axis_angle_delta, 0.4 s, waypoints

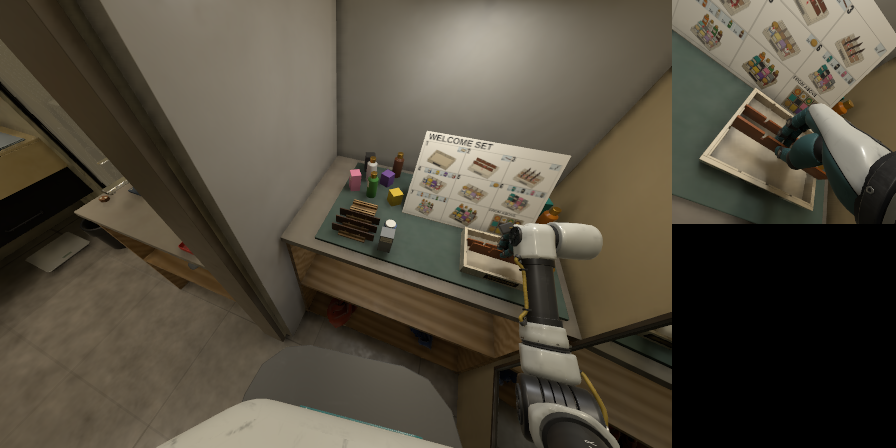R 539 -403 91, -1 0 -100, 98 -19 -1, 0, tips 14 39 124, 23 54 125, 5 53 125, -10 43 56, -22 42 51. Base. Camera 78 11 658, 64 13 -76, 20 -98 -1

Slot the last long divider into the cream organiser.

position: 0.0 0.0 0.0; rotation: 0.24 -0.93 0.29 2.0; gripper: 0.1; thumb: 0.0 1.3 -0.5; index: -0.1 -0.7 -0.3; middle: 0.0 -0.8 -0.4; ring: 0.1 -0.1 0.0; little: 0.0 0.0 0.0
base: 0.0 0.0 0.0
